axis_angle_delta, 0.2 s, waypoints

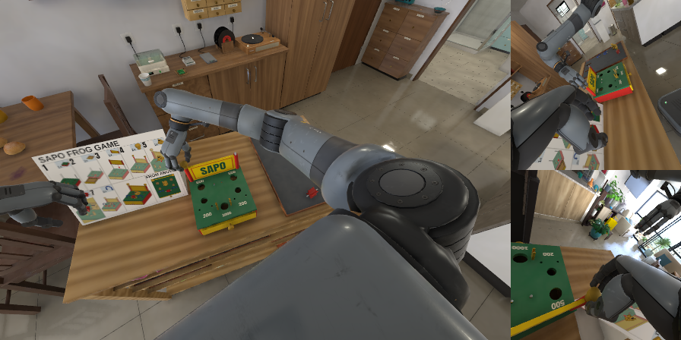R 612 -43 1053, 1 1 -100, -46 89 0, 26, tips 16 24 123, 25 67 125, 6 67 125, -13 40 67. L 515 256 1157, -2 0 -100, -17 98 0, 35, tips 17 -21 123, 26 -72 125, 6 -73 124, -15 -73 121. Base. Head -33 54. Camera 112 -39 1596, 49 -32 -81, -55 -84 0

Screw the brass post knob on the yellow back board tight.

right position: 0.0 0.0 0.1; rotation: 0.00 0.01 -1.00 1.5; gripper: 2.3; thumb: 0.0 -0.2 0.0; index: -0.1 -0.6 0.0; middle: 0.0 -0.5 0.0; ring: 0.0 0.0 0.0
left position: 0.0 0.0 0.0; thumb: 0.0 0.0 0.0; index: 0.0 0.0 0.0; middle: 0.0 0.0 0.0; ring: 0.0 0.0 0.0
base: 0.0 0.0 0.0
head: 0.1 0.0
